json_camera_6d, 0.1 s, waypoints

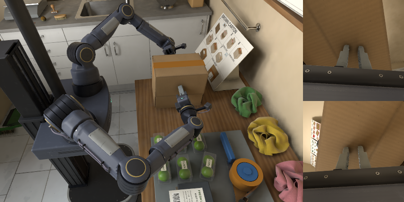R 143 -52 969, -9 -70 71, 42 62 67, 20. L 123 -194 1110, 10 70 -70, -42 -61 -67, 20. Base. Camera 1657, -5 -71 -71
{"right": {"position": [0.143, -0.052, 0.969], "rotation": [0.903, -0.360, -0.236, 0.420, 0.616, 0.666], "gripper": 0.020}, "left": {"position": [0.123, -0.194, 1.110], "rotation": [0.901, -0.363, -0.236, -0.421, -0.610, -0.671], "gripper": 0.020}, "base": [0.000, 0.000, 0.000]}

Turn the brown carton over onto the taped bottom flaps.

{"right": {"position": [0.139, -0.076, 0.954], "rotation": [0.969, -0.227, -0.096, 0.227, 0.676, 0.701], "gripper": 0.020}, "left": {"position": [0.121, -0.208, 1.085], "rotation": [0.969, -0.227, -0.099, -0.231, -0.680, -0.696], "gripper": 0.020}, "base": [0.000, 0.000, 0.000]}
